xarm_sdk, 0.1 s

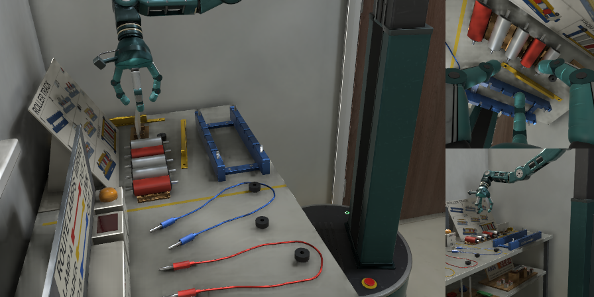R 578 251 207, 0 0 -100, 27 -96 0, 60, tips 0 -39 152, 33 19 153, -33 19 153. Base. Camera 277 1278 603, 8 -88 -46, -100 -7 -5
arm.set_servo_cartesian([577.7, 251.3, 206.8, 179.9, 0.0, 15.6])
arm.set_gripper_position(347)
arm.move_thumb(0.0, -39.1, 152.3)
arm.move_index(33.1, 19.1, 152.5)
arm.move_middle(-33.1, 19.1, 152.5)
base.move(0.0, 0.0, 0.0)

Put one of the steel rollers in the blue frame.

arm.set_servo_cartesian([577.5, 251.3, 187.3, 179.9, 0.0, 15.6])
arm.set_gripper_position(348)
arm.move_thumb(0.0, -38.9, 152.9)
arm.move_index(33.5, 19.0, 152.6)
arm.move_middle(-33.4, 19.0, 152.6)
